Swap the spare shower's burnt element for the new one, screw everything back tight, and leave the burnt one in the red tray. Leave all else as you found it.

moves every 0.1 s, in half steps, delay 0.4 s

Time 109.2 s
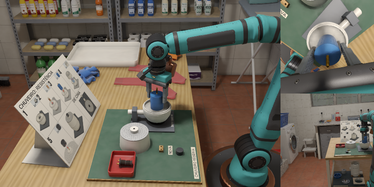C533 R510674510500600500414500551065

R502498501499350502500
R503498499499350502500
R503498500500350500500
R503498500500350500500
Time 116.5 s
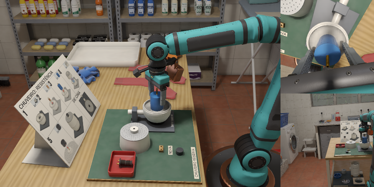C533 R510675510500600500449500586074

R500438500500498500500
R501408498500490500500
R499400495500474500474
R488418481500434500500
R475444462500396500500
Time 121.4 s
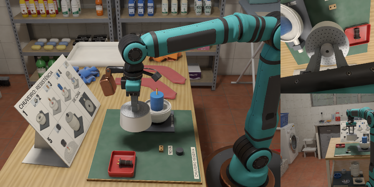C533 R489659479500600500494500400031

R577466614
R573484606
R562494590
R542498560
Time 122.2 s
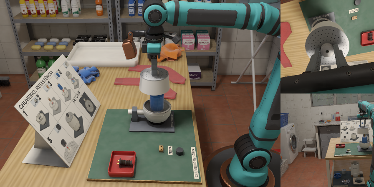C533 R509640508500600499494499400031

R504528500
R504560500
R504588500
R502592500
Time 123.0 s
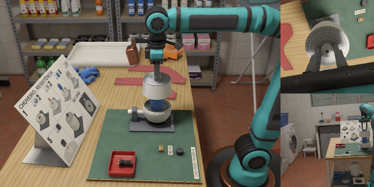C533 R510650510500600500494500400031

R502526500
R502526500
R502526500
R502524500
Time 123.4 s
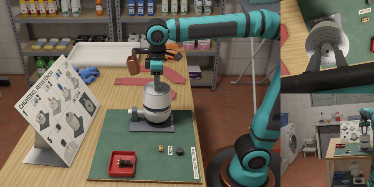C533 R510660510500600500494500400031

hold
R502506500
hold
hold
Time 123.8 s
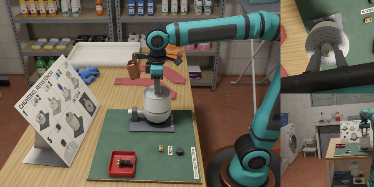C533 R510664510500600500494500400031

R502500500500500500517
hold
hold
hold
hold
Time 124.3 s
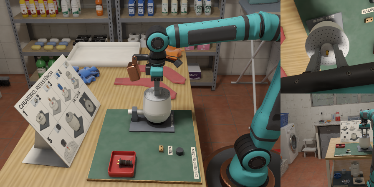C533 R510666510500600500494500400031

hold
R502468500
R504438498
R509422485
R514430469500500500496
R526454438
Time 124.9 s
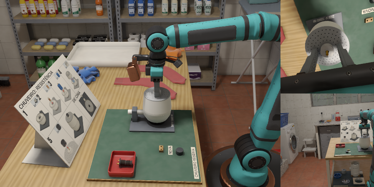C533 R510666510500600500494500400048

R537476410500500500500
R545496387
R551512377
R551526375
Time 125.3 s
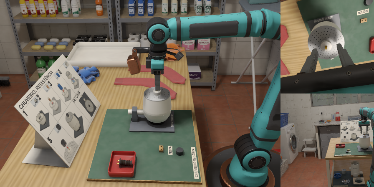C533 R511656508500600500494500400044

R551538377
R547554383
R544572391
R539590406
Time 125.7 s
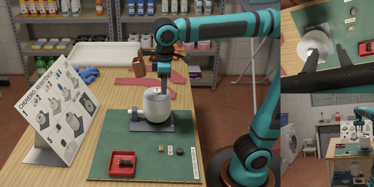C533 R517654493500600501494501400044

R533604420
R526618438
R519624455
R512618471
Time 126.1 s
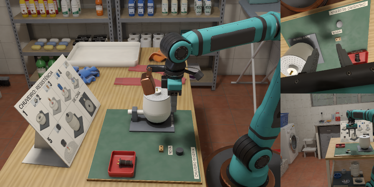C533 R525662474500600501494501400044

R509600485
R506566494
hold
hold
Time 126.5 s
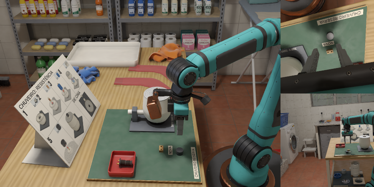C533 R529679462500600501494501400044

hold
hold
R500518500
R500536500
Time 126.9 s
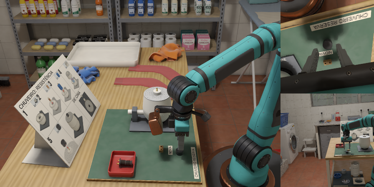C533 R530693460500600500494500400044

R500550500
R502550500
R502534502
hold
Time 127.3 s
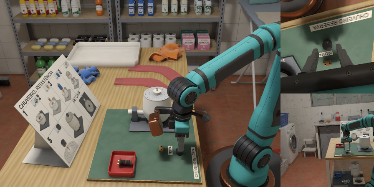C533 R530694460500600500494500400044

hold
R502500500500500500460
R502498500500500500460
R502498500500500500464
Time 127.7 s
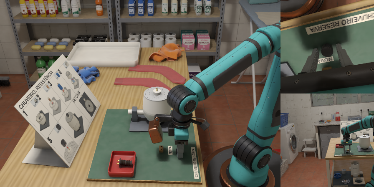C533 R530702460500600500494500400044

hold
hold
hold
R500466502500482500500
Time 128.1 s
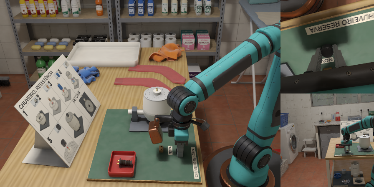C533 R530702460500600500494500400027

R500432502500462500500
R498394508500426502500
R496376516500396500500
R490372531500376500500
R486374542500370500500
R481386558500370500500
R478396568500374500500
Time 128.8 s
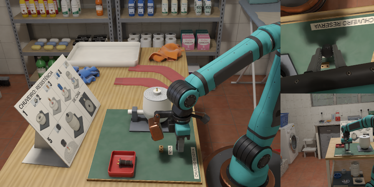C533 R530694461500600500511500401027

R471412580501378499500
R469426587502380499500
R465440594502382499500
R463454600502384501500
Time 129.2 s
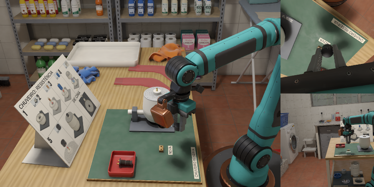C533 R527674466500600500573500431027

R460464604502384502500
R459476607502384500500
R459484607502384500500
R461490605503382499500
